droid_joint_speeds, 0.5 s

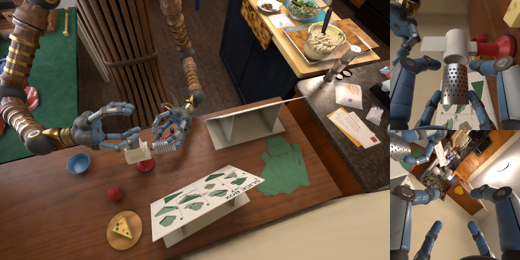R joints 52 54 -74 100 133 -53 -68, 687 -13 371, 2 100 3, 0 -3 100, 95, tips 0 -57 179, 57 0 179, 0 58 179, -57 0 179. L joints -72 -15 68 114 86 -42 -20, 675 76 161, 65 -76 1, -53 -47 -70, 89, tips 0 54 179, 54 0 179, 1 -55 179, -55 1 179. Torso joints 353. Base. Camera 1051 84 927, -44 16 -88, 29 96 3

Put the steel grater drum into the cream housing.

[0.00, 0.00, 0.00, 0.00, 0.00, 0.00, 0.00, 0.51, 0.000, 0.000, 0.000, 0.000, 0.000, 0.000, 0.000, 0.000, 0.000, 0.000, 0.000, 0.000, -0.16, 0.12, 0.25, -0.09, 0.04, -0.25, -0.07, 0.62, 0.000, 0.000, 0.000, 0.000, 0.000, 0.000, -0.002, 0.003, -0.002, 0.002, 0.000, 0.000, -0.001, 0.000, 0.000, 0.000]
